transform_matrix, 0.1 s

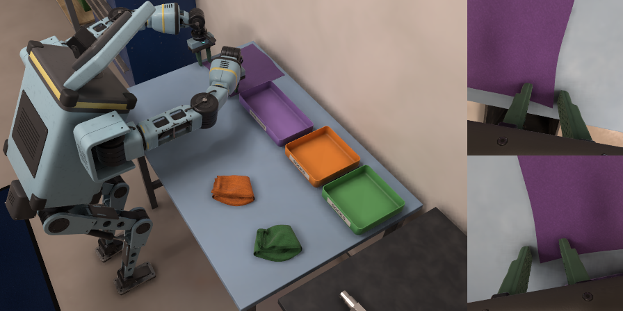R 660 -40 834, 5 13 -99, 100 -9 4, 37. L 682 196 834, 2 -13 -99, -100 8 -3, 35. Base. Camera -148 -1304 2167, 35 55 -76, 82 -57 -3
right matrix: 0.081 0.996 0.047 0.660 0.987 -0.087 0.133 -0.040 0.137 0.036 -0.990 0.834; gripper: 0.037
left matrix: -0.083 -0.996 0.020 0.682 -0.988 0.080 -0.133 0.196 0.131 -0.031 -0.991 0.834; gripper: 0.035
base: 0.000 0.000 0.000

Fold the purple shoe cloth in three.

right matrix: 0.081 0.996 0.047 0.664 0.987 -0.087 0.133 -0.041 0.137 0.036 -0.990 0.831; gripper: 0.018
left matrix: -0.083 -0.997 0.012 0.685 -0.988 0.080 -0.133 0.196 0.131 -0.022 -0.991 0.830; gripper: 0.018
